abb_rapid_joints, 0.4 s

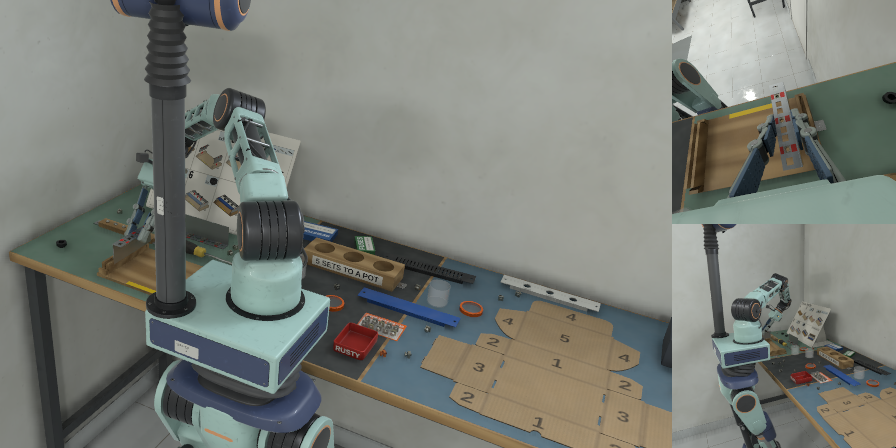R joints -38 69 23 56 11 84 49, 277 496 101, -67 0 -75, 1 100 0, 26. Torso joints 426. Base. Camera -979 -529 962, 83 33 -45, 41 -91 9
MoveAbsJ [-38.5,68.9,22.7,55.8,10.9,84.4,49.1], vmax, fine, tool0;
g_MoveTo 25.8;
Set_torso [426.4];
Set_base [0.0,0.0,0.0];

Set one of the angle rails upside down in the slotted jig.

MoveAbsJ [-40.6,73.2,23.2,47.5,11.4,87.3,49.6], vmax, fine, tool0;
g_MoveTo 0.3;
Set_base [0.0,-0.1,0.0];
